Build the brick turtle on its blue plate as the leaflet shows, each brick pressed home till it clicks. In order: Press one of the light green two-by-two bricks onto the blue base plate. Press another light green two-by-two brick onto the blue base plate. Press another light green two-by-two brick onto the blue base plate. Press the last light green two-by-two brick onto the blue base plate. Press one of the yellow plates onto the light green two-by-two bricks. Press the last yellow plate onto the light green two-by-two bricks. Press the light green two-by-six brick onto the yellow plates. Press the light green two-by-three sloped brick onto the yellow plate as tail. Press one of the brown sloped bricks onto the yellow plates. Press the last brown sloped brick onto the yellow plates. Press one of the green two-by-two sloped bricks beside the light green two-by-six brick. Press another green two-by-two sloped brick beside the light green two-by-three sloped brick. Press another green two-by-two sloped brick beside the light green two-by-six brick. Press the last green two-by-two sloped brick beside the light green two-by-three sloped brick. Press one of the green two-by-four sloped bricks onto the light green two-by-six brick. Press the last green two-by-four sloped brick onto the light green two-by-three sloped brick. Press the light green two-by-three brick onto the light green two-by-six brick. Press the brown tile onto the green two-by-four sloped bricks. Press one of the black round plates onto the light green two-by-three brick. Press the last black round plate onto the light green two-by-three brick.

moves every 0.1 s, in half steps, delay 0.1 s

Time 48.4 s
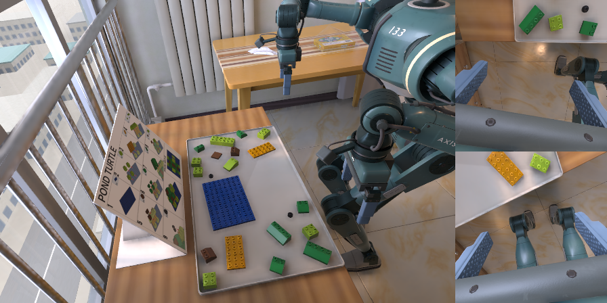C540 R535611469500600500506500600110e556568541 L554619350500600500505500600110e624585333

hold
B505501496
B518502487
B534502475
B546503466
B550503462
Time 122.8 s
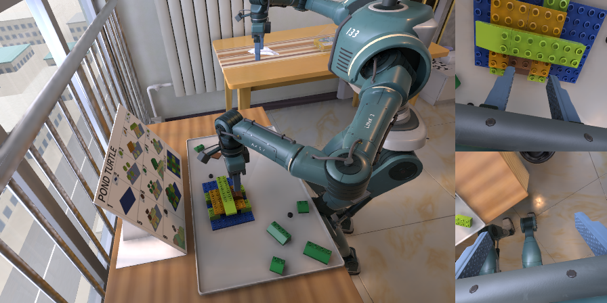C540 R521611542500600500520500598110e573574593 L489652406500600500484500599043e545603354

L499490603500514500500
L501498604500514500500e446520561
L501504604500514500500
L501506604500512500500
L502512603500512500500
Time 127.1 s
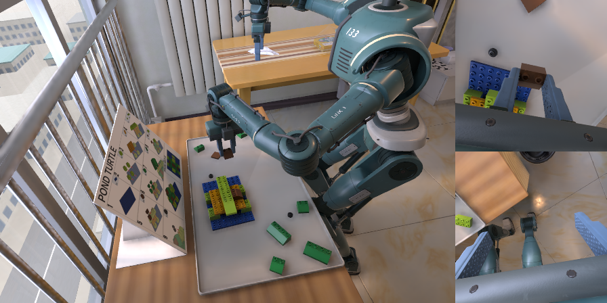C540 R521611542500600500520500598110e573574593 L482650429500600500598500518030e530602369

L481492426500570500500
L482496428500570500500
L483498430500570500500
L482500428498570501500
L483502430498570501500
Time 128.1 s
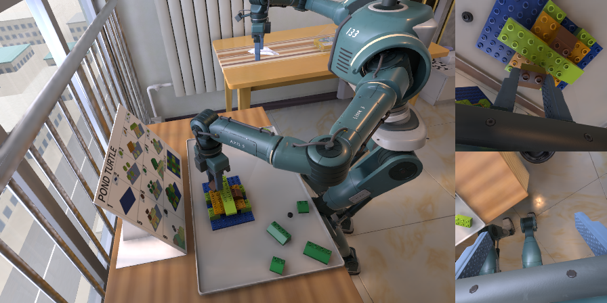C540 R521611542500600500520500598110e573574593 L474651393501600500540500408030e539596356

L496512486501540502500
L498508494500522500500
hold
hold
hold
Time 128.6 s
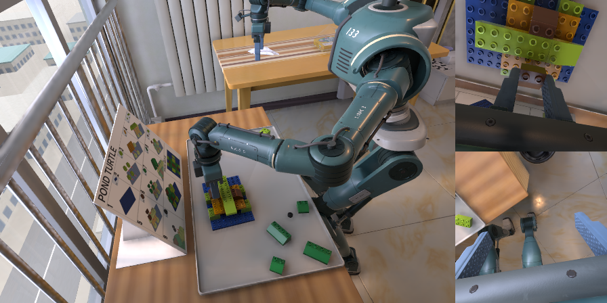C540 R521611542500600500520500598110e573574593 L473653391500600500522500403030e540595356

L502504499
L502506499
L502512499
L502516499
L503522501
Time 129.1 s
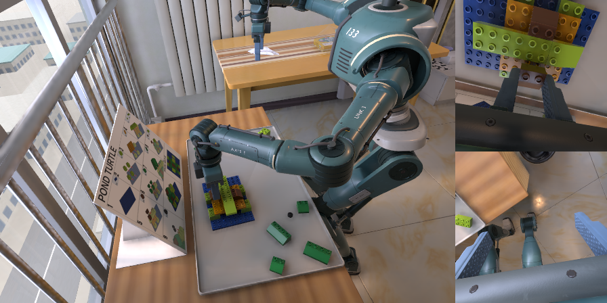C540 R521611542500600500520500598110e573574593 L474655391500600500523500403030e540596356

L503524501
L503520501
L501514502
L500516500
L500522500
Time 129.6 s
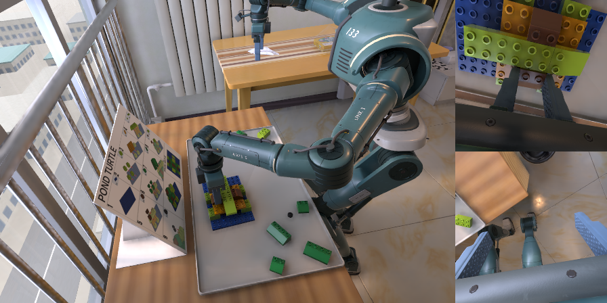C540 R521611543499600500520500598110e573574593 L474660391500600500522500403030e540597356

L500522500
hold
L500508500
L500502500
L500500500
hold
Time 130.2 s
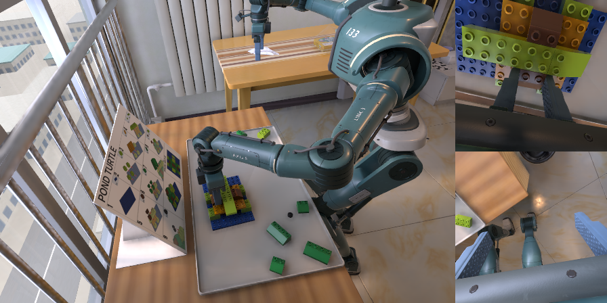C540 R521611542500600500520500598110e573574593 L474660391500600500522500403030e540598356

hold
L498500501500500500510
L498500501500500500507
hold
hold
L500490500
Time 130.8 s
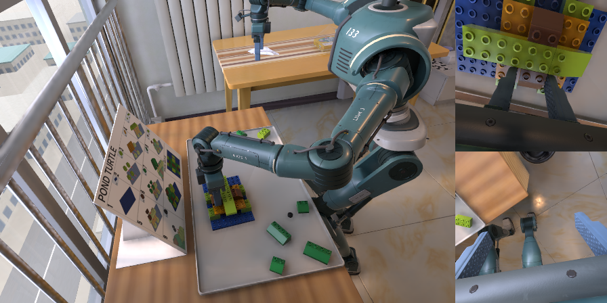C540 R521611542500600500520500598110e573574593 L474660392500600500522500403037e540598356

L500472500
L504462517500494500500
L511464547500480500500
L518476576500470500500
L520484594500468500500
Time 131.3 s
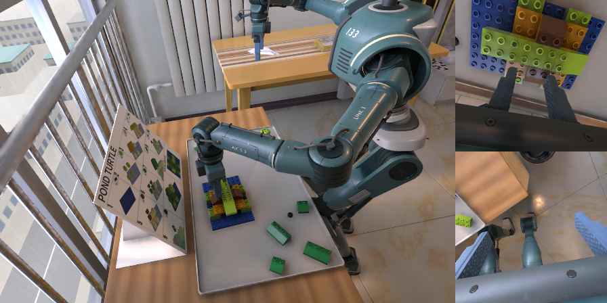C540 R521611542500600500520500598110e573574593 L475653398500600500532500405037e538597358

L523490602500468500500
L524492604500466500500e465510542
L523496602502466499500e462510548
L523498602502468499500
L524502604500468500500
